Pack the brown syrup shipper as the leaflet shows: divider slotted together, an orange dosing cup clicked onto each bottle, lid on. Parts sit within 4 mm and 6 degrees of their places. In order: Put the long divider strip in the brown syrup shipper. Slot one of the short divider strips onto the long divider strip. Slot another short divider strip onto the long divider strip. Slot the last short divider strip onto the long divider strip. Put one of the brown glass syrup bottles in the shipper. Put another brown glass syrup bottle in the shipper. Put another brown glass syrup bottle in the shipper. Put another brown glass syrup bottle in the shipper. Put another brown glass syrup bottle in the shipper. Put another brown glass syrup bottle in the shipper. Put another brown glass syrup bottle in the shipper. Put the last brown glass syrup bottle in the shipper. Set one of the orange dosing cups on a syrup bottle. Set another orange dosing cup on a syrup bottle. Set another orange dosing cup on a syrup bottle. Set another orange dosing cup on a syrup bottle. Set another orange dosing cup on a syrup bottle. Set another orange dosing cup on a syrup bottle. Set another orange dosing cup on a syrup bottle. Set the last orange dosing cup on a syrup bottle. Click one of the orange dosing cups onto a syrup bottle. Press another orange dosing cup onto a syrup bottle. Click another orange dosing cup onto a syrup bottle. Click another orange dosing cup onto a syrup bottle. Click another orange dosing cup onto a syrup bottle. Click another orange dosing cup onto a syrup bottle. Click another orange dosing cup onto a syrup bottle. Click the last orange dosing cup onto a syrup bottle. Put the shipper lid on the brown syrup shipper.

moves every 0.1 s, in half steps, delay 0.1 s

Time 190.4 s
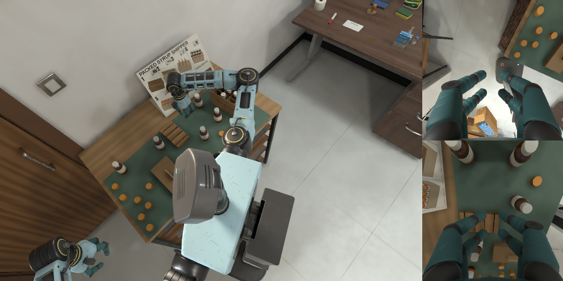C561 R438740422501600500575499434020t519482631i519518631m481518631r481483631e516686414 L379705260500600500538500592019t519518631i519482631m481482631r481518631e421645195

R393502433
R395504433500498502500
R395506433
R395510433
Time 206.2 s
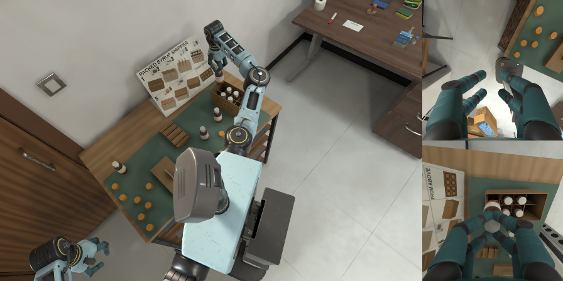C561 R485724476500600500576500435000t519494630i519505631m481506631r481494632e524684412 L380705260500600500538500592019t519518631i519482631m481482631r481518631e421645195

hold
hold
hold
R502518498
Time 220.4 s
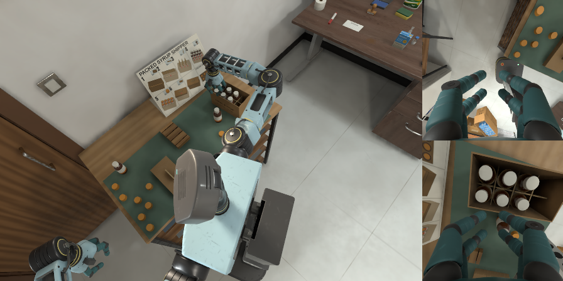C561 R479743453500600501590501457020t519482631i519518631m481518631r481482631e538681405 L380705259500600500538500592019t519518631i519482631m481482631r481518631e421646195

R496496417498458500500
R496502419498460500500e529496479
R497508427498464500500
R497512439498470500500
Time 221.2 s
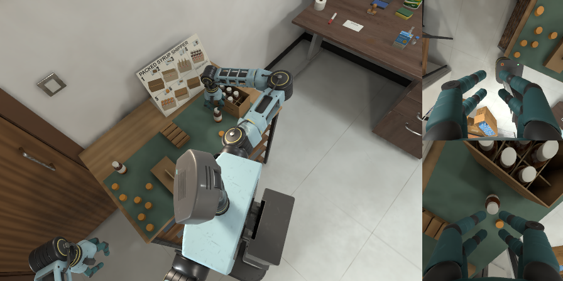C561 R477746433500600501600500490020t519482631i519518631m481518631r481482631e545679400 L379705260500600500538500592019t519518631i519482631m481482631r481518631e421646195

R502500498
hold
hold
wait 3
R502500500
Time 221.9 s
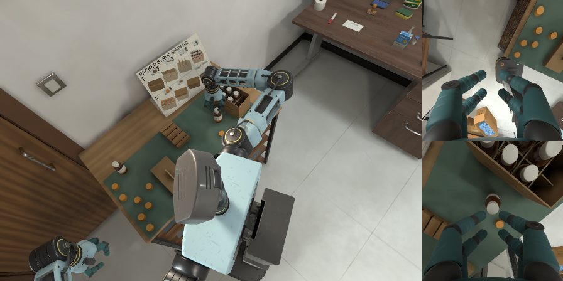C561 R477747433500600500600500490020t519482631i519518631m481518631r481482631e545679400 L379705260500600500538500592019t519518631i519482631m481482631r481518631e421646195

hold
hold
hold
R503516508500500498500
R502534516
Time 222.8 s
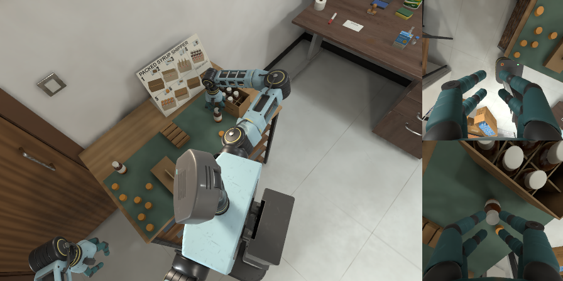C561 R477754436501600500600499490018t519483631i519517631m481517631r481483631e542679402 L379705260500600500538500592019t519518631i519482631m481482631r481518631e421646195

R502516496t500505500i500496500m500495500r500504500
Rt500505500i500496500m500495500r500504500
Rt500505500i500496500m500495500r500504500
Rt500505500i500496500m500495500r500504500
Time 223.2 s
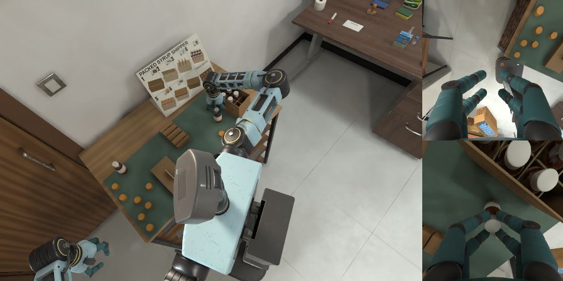C561 R477759436501600500600499490007t519490631i519513631m481511631r481488631e542680402 L380705259500600500538500592019t519518631i519482631m481482631r481518631e421646195

Rt500505500i500496500m500495500r500504500
Ri500496501m500495500r500504501
Ri500495500r500504500
Ri500497500m500498499r500503500
Rt500507497i500493497m500491496r500507497
Rt500511495i500487493m500485493r500513494
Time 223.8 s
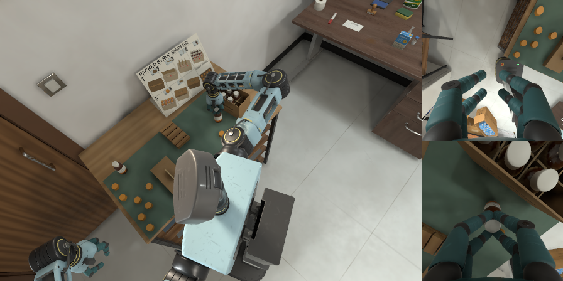C561 R477759436500600500600500490000t519493632i519508632m481507632r481492632e542679402 L380705259500600500538500592019t519518631i519482631m481482631r481518631e421646195

Rt500513493i500483490m500481490r500517491
Ri500483491
Rt499511494i500484492m500483491
hold
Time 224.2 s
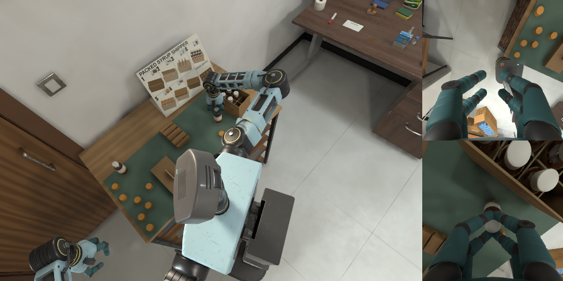C561 R477759436500600500600500490000t519496631i519507631m481505631r481494631e542679402 L380705260500600500538500592019t519518631i519482631m481482631r481518631e421646195

hold
R502470498
R502440500e515500490
R506406501500502500500e516500488
R512384501500506500500
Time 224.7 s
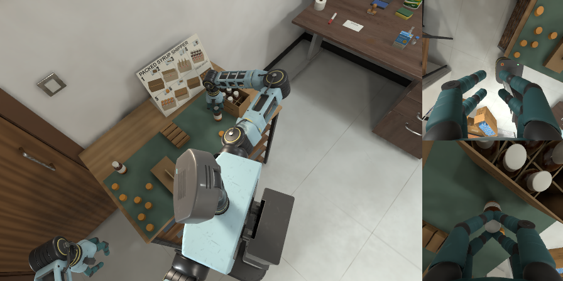C561 R478752437500600500600500490000t519496631i519507631m481505631r481494631e544679401 L379705260500600500538500592019t519518631i519482631m481482631r481518631e421645195

R525374507500512500500
R537376514498518500500
R555394525498526500500
R573414533498534500500e523496479
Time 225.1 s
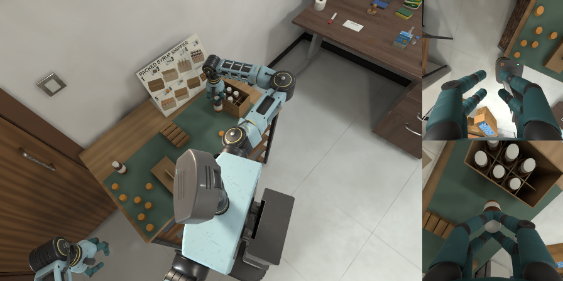C561 R481733438500600501599500484000t519496631i519507631m481505631r481494631e547678398 L380705260500600500538500592019t519518631i519482631m481482631r481518631e421646195

R586442539500542498500e525496475
R592468539500544498500e525494473
R592488539500544498500e523494475
R590500539500544498500e519494478
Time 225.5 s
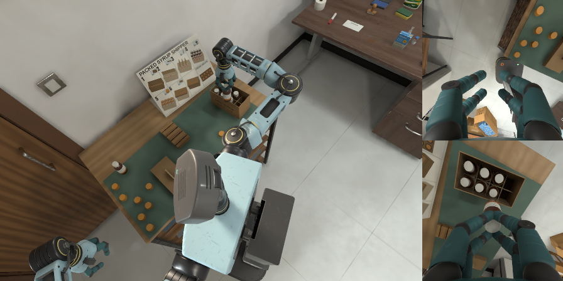C561 R497721446500600500591500458000t519496631i519507631m481505631r481494631e552677392 L380705260500600500538500592019t519518631i519482631m481482631r481518631e421646195

R580508536500538498500e514498484
R569514528500532498500
R548518518500522500500
R529518510502514500500
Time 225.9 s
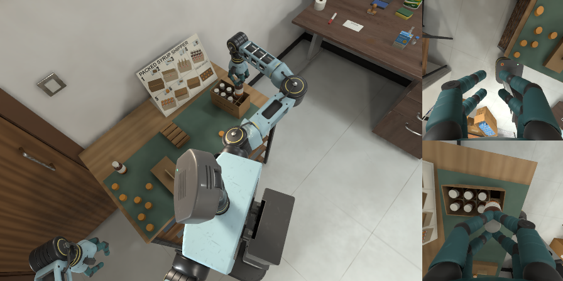C561 R511724452500600499579499439000t519496631i519507631m481505631r481494631e554676390 L380705260500600500538500592019t519518631i519482631m481482631r481518631e421646195

R514512504
hold
hold
R500498496
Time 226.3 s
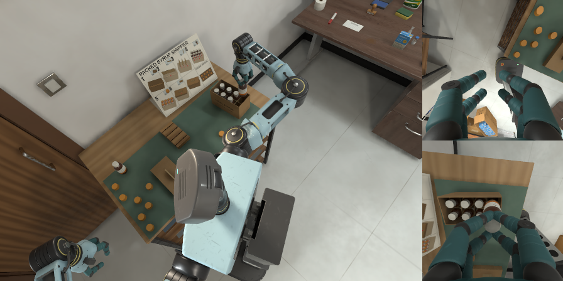C561 R514726453500600500576500435000t519496631i519507631m481505631r481494631e555677389 L380705260500600500538500592019t519518631i519482631m481482631r481518631e421646195

hold
R502500496500502500500
R502514496498502498500
R502532496496502498500
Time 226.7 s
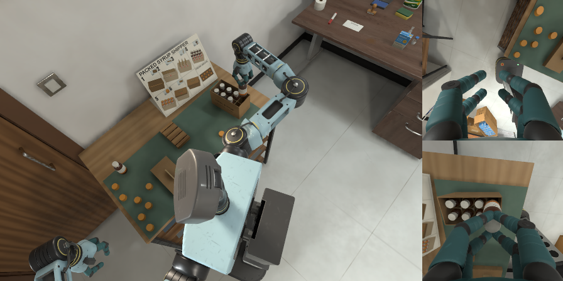C561 R514726453500600500576500435000t519496631i519507631m481505631r481494631e555676389 L380705260500600500538500592019t519518631i519482631m481482631r481518631e421646195

R504544497
R508548497
R508544497
R505542495
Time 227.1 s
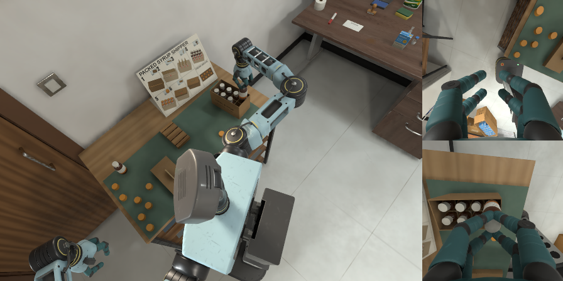C561 R514734453501600498576498435000t519496631i519507631m481505631r481494631e555677390 L380705260500600500538500592019t519518631i519482631m481482631r481518631e421646195

R500544496
R497548496502500498500e497512506
R497556496503500494500
R495562495503500494500
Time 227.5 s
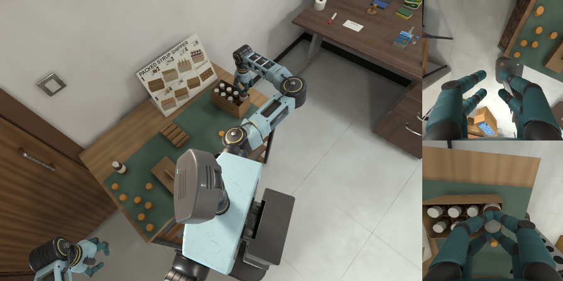C561 R515742453502600498576497435000t519496631i519507631m481505631r481494631e554678390 L380705260500600500538500592019t519518631i519482631m481482631r481518631e421646195

R497560496
R498552496500500498500
R502540496
R502528496
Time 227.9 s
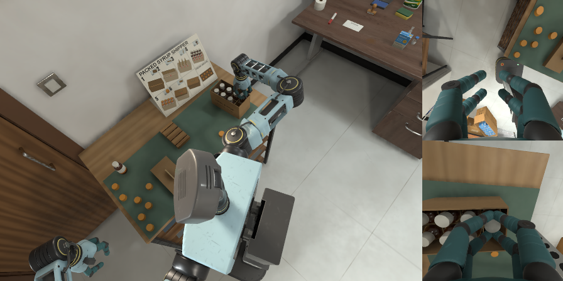C561 R514755453505600498575495435000t519496631i519507631m481505631r481494631e552679393 L380705260500600500538500592019t519518631i519482631m481482631r481518631e421646195

R500514496
hold
hold
R502500498m500484492r500515492
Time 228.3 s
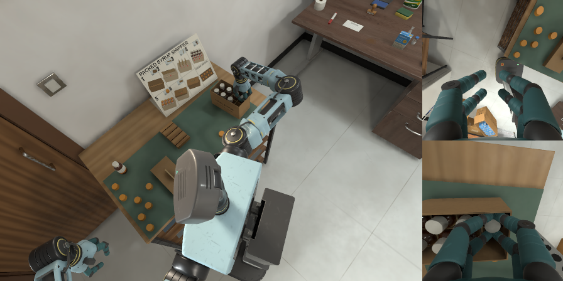C561 R514758453505600499576495435000t519496631i519507631m481505631r481494631e552680393 L379705260500600500538500592019t519518631i519482631m481482631r481518631e421646195

Rt499506496i500489494m500489494r500510494
R500500500t499498499i500498498m500500498r500501498
R498494500t499492500i500505500m500507500r500495500
R498488500i500506501r500495501
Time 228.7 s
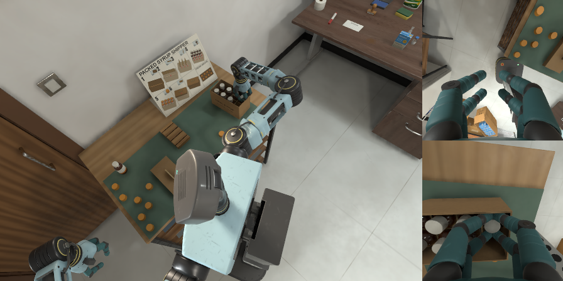C561 R514758453505600499576495435000t519494630i519507630m481506631r481493630e552680393 L380705259500600500538500592019t519518631i519482631m481482631r481518631e421646195

R498486500t500493501i500506501m500507501r500494501
hold
Rt500499500m500502500r500498500
hold
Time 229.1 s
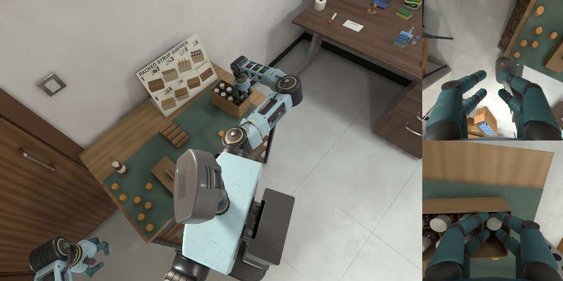C561 R513756453505600499575495435011t519486631i519513631m481513631r481487631e552679393 L380705260500600500538500592019t519518631i519482631m481482631r481518631e421646195

Rt500501500i500499500m500499500r500501500
R502496498t500499500i500501500m500501500r500499500
R502482498
R502464498t500495500i500505500m500505500r500495500e507502493
R500452496502500504500
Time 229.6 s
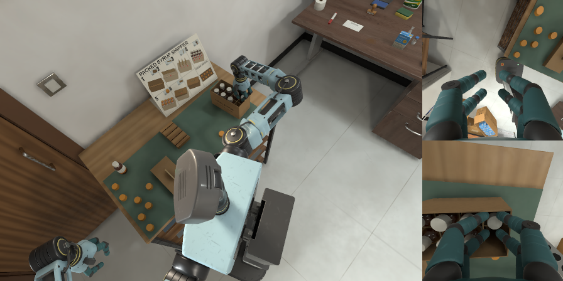C561 R513755453505600499576495435012t519486631i519514631m481513631r481486631e552679393 L380705260500600500538500592019t519518631i519482631m481482631r481518631e421646195

R500450496503500508500
R502458498
R502470498501500506500
hold
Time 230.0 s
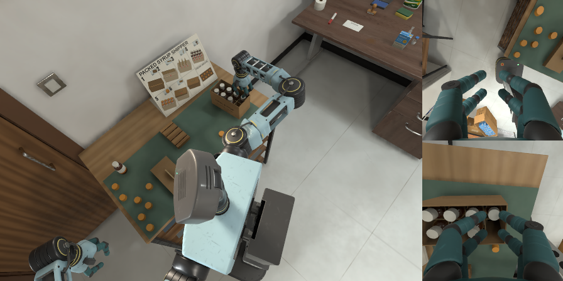C561 R513747453502600500576499435020t519482631i519518631m481518631r481482631e554679390 L380705260500600500538500592019t519518631i519482631m481482631r481518631e421646195

hold
hold
B500499499
B498495489
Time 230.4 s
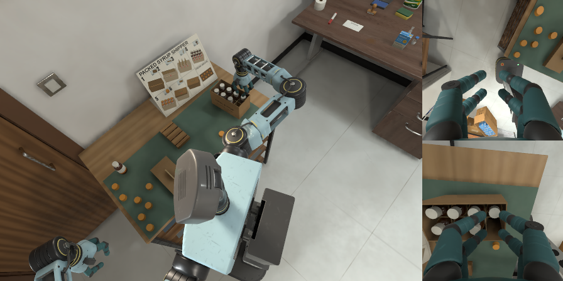C561 R513745453500600500576500435020t519482631i519518631m481518631r481482631e555679390 L380705260500600500538500592019t519518631i519482631m481482631r481518631e421646196

B495488472
B493481456
B491477447
B491477446
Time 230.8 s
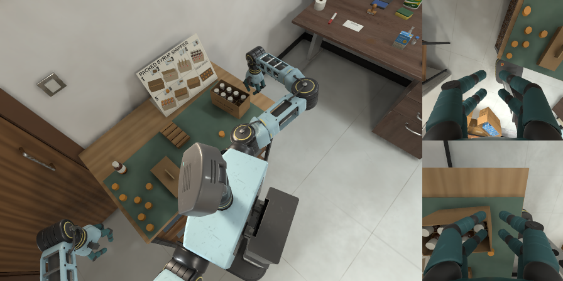C561 R533745455501600501569500428020t519482631i519518631m481518631r481482631e566679389 L381705274500600501547499588019t519518631i519482631m481482631r481518631e418646204

B492480455
B495487471
B498494486
B499493483
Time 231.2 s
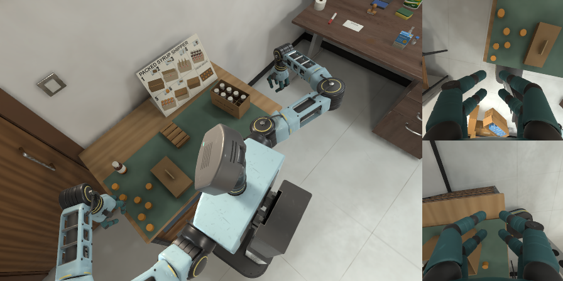C561 R559746456500600500560500420020t519482631i519518631m481518631r481482631e585679385 L388705295500600500557500582019t519518631i519482631m481482631r481518631e414646222

B498486468
B496478452
B496474445
B496475448
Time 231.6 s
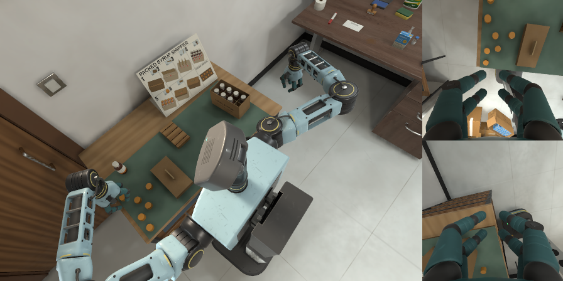C561 R584745453500600500550500413020t519482631i519518631m481518631r481482631e602679380 L393705315501600500567499575019t519518631i519482631m481482631r481518631e412645241

B497481460
B498491479
B500495487
R489490491500500498500 B501491478
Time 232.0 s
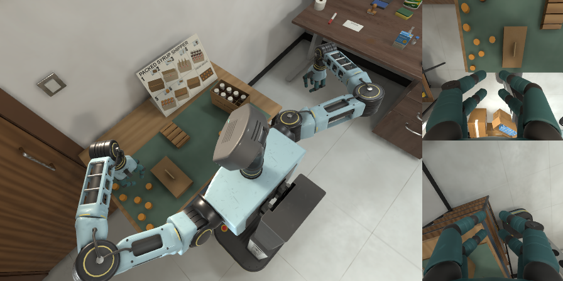C561 R601746451500600500543500410020t519482631i519518631m481518631r481482631e612679375 L400705328500600500572500569019t519518631i519482631m481482631r481518631e411646251

B501482460
R511510509 B501476448
B501474445
B501477452
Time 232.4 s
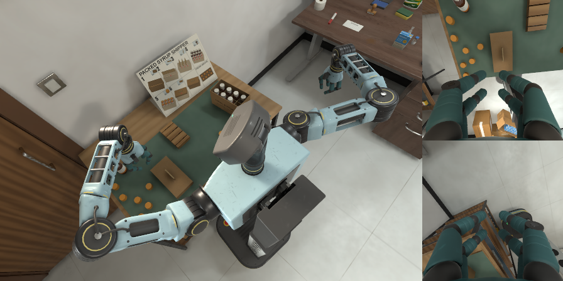C561 R623745444501600500531499405020t519482631i519518631m481518631r481482631e623679370 L408705347500600500580500560019t519518631i519482631m481482631r481518631e411645268

B501485467
R489488489 B500493484
B501494485
B504488471
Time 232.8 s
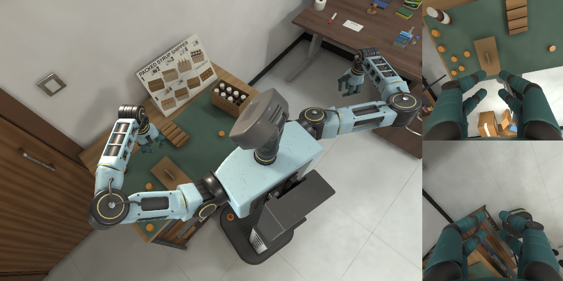C561 R639745439500600500523500403020t519482631i519518631m481518631r481482631e635679363 L417705360500600500585500552019t519518631i519482631m481482631r481518631e412646283

B506480455
B506475446
B506475447
B505480457
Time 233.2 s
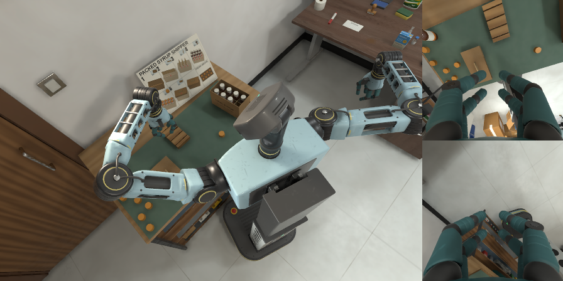C561 R661746429500600499509499400020t519482631i519518631m481518631r481482631e645679356 L431705382500600500592500540019t519518631i519482631m481482631r481518631e415645303

B503489475
hold
hold
hold
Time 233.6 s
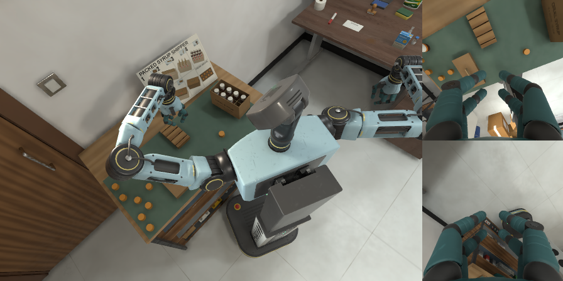C561 R671745422500600500503500400020t519482631i519518631m481518631r481482631e652679349 L438705390500600500594500534019t519518631i519482631m481482631r481518631e418646316

hold
hold
hold
hold
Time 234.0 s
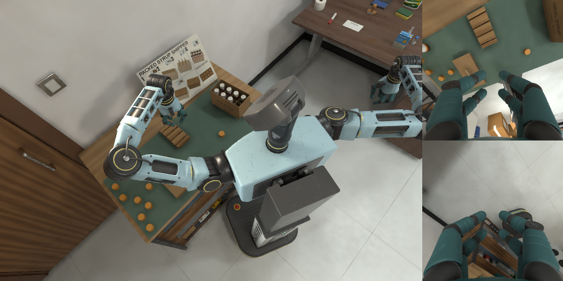C561 R671746423500600500503500400020t519482631i519518631m481518631r481482631e652679350 L438705390500600500594500535019t519518631i519482631m481482631r481518631e419646316

hold
hold
hold
hold
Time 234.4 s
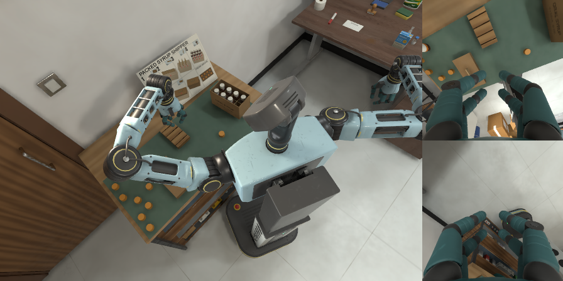C561 R671745423500600500503500400020t519482631i519518631m481518631r481482631e652679350 L437705390500600500594500535019t519518631i519482631m481482631r481518631e419646316

hold
L492498497
L474492497504498500500
L448484498508494501500e497508475
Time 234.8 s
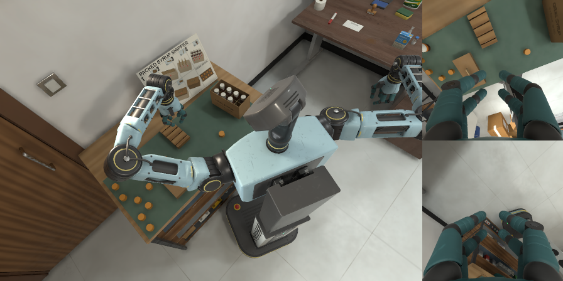C561 R671745423500600500503500400020t519482631i519518631m481518631r481482631e652679350 L436705390500600501594500535019t519518631i519482631m481482631r481518631e418646315

L420474494514490502500e497510461
L393470487516488502500e496516451
L368468476520486504500e493528441
L346472461520484504500e492540437
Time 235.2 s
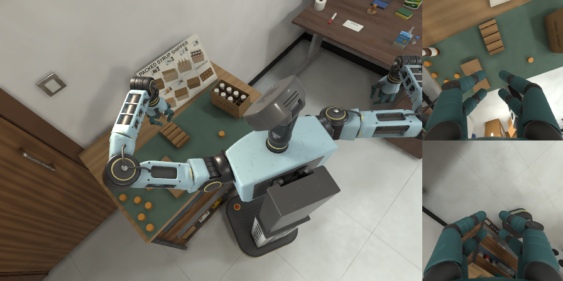C561 R671745423500600500503500400020t519482631i519518631m481518631r481482631e652679350 L422700390500600509592497540019t519518631i519482631m481482631r481518631e417648310

L331482445520484502500e490550436
L327500431518486500500e487560440
L330524419516490500500e486570446
L341550414512494499500e483580460
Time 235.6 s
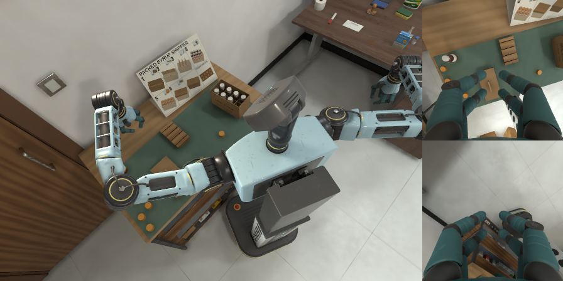C561 R671745423500600500503500400020t519482631i519518631m481518631r481482631e652679350 L388699379499597523587489548019t519518631i519482631m481482631r481518631e414661296

L357574416506500499500e481586476
L378594427500506498500e478586495
L400608442494514497500e478582512
L420612460490520499500e474574529
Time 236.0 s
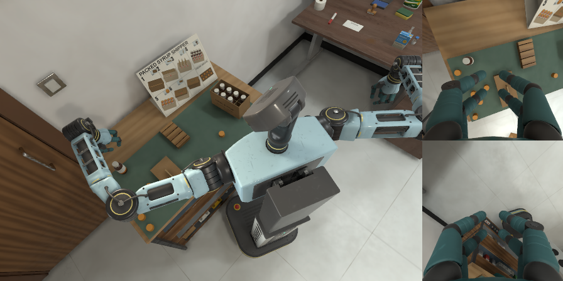C561 R671745423500600500503500400020t519482631i519518631m481518631r481482631e652679350 L367711367502596527588485546019t519518631i519482631m481482631r481518631e412672293

L438606476486526500500e477560542
L451594490484530502500
L458576497481532506500
L464554502481532508500
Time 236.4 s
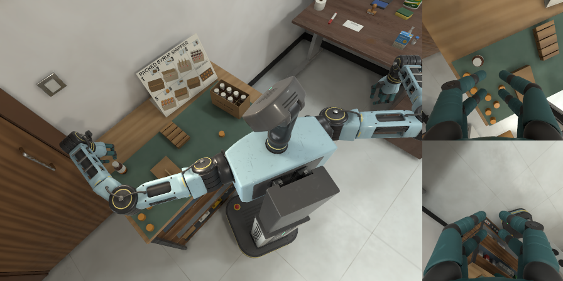C561 R670745423500600500503500400020t519482631i519518631m481518631r481482631e652679350 L356730363507598519594487532019t519518631i519482631m481482631r481518631e408684300

L468534502481530510500
L470518500482526512500
L472506499482522512500e493500537
L476496497487518510500
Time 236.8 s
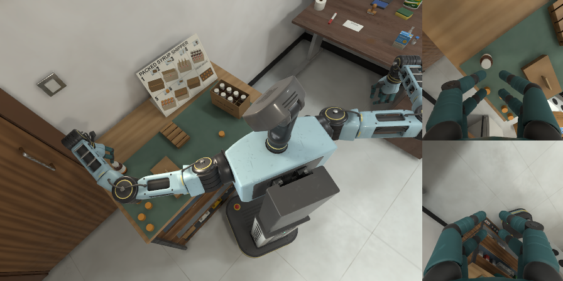C561 R670745423500600500503500400020t519482631i519518631m481518631r481482631e652679350 L350736363504600507599495516019t519518631i519482631m481482631r481518631e406690310

L482492498489514509500
L490494497
hold
hold
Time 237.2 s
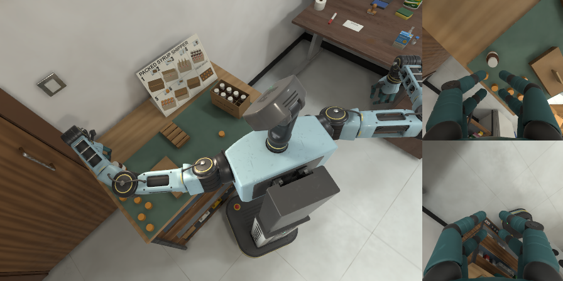C561 R671745423500600500503500400020t519482631i519518631m481518631r481482631e652678350 L346735363500600500600500508019t519518631i519482631m481482631r481518631e405689315

Le498486500
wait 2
L500518498
L500536498
L500548498498500500500
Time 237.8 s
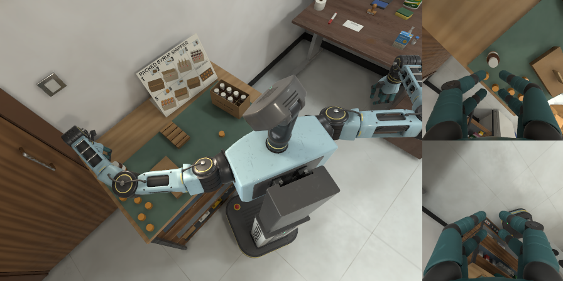C561 R671745423500600500503500400020t519482631i519518631m481518631r481482631e652678350 L346737363500600500600500508019t519518631i519482631m481482631r481518631e405689315

L500548498
L502540498
L502528498
hold
